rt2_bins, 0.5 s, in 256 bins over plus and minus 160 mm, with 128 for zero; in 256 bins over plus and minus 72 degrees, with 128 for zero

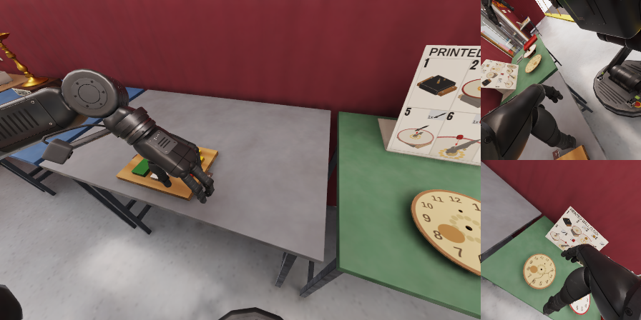R 366 -344 1094, 0 0 -100, 100 0 0, 96, tips 15 -12 123, 21 106 124, 4 106 125, -13 107 122, -28 104 102. L 370 227 887, 0 1 -100, 8 100 1, 82, tips 14 2 125, 24 -95 126, 6 -96 125, -10 -40 66, -21 -39 60. Base. Head 17 33. Camera 200 26 1204, 64 25 -73, 29 -95 -7

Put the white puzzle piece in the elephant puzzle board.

0 128 128 128 128 128 128 0 128 128 128 128 128 128 128 128 128 128 128 128 128 128 128 120 114 132 128 128 128 37 128 128 128 128 128 128 128 128 128 128 128 128 128 128 128 128 128 128 128 128
